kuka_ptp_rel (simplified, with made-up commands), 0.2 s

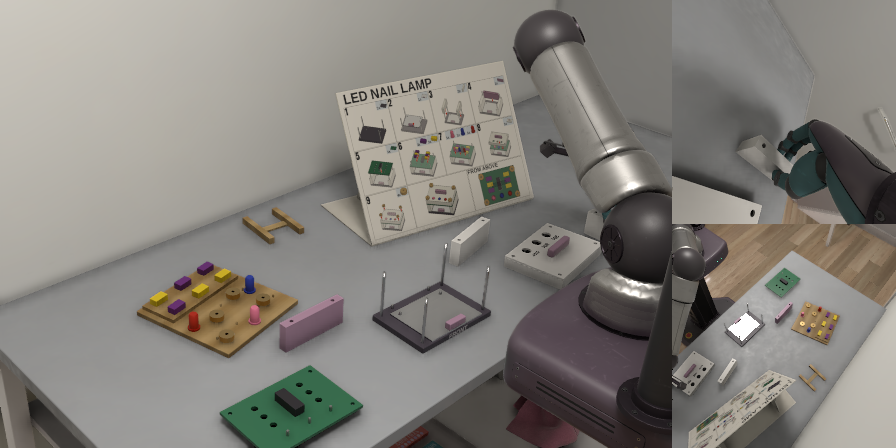R joints 28 65 -35 81 -15 23 59, 358 -515 46, -26 0 -97, -1 -100 0, 15, tips 15 31 124, 24 60 125, 7 61 125, -10 41 57, -22 41 52. Torso joints 703. Base. Camera -356 961 891, 62 -61 -49, -69 -73 3

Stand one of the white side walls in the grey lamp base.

PTP_REL {A1 -1.61, A2 -3.35, A3 -0.56, A4 2.35, A5 -0.25, A6 1.19, A7 -0.57}
GRIP(0.2)
